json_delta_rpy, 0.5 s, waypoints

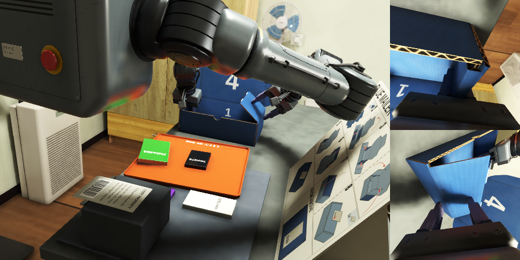R 626 -239 1035, 33 69 -64, -10 70 71, 59. L 598 23 954, 40 6 -92, -13 99 1, 15. Base. Camera -491 -507 1403, 84 39 -38, 44 -89 7

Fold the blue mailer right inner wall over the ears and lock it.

{"right": {"position": {"x": 3.0, "y": 7.9, "z": -23.4}, "rotation": {"roll": -18.2, "pitch": -2.3, "yaw": 0.1}}, "left": {"position": {"x": -0.1, "y": 0.0, "z": -0.9}, "rotation": {"roll": 0.3, "pitch": -0.4, "yaw": 0.2}, "grip": 0.10}}
